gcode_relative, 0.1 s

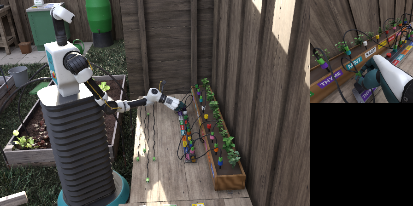R 627 -342 68, 80 -1 -60, 7 -99 11, 1, tips 20 36 123, 16 57 125, 7 45 63, -10 43 56, -22 42 51. Base. Camera -424 -1849 1066, 43 77 -47, 86 -51 -6

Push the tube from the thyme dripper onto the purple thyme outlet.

G91 G1 X-0.5 Y0.0 Z-1.1 A-0.4 B-0.8 C1.0 S0.0
